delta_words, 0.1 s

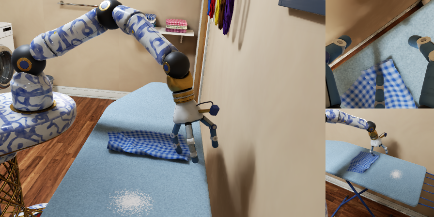R 128 440 743, 30 93 -23, -90 20 -39, 108, tips 0 -62 147, 54 31 147, -53 31 146. Camera 1358, 3 39 92, 100 -7 0

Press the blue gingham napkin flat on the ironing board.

R down 3 near 1 tipaway 0 open 2t500500500i500500500m497501500
